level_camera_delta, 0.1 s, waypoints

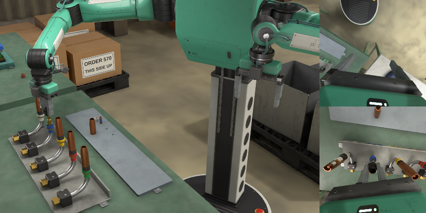R -424 724 1326, 0 100 0, 77 0 -63, 24. L 286 553 1086, 0 100 0, 85 0 -52, 110. Base. Camera 884, 0 47 88, 100 1 0

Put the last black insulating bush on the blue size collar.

R500508500499500500476 L500500500500500500500 B500500500
